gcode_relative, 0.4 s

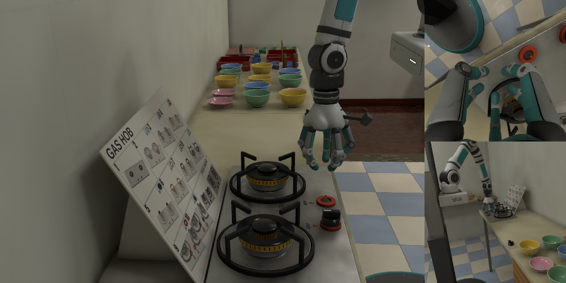R 378 235 76, -1 6 -100, 99 11 -1, 47, tips 0 -32 147, 30 -9 146, 19 26 147, -18 26 146, -30 -10 146. Base. Camera 505 1265 521, 13 -93 -35, -99 -13 -4

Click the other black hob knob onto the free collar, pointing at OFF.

G91 G1 X-1.9 Y-96.0 Z-0.9 A-0.6 B-0.2 C0.0 S47.7
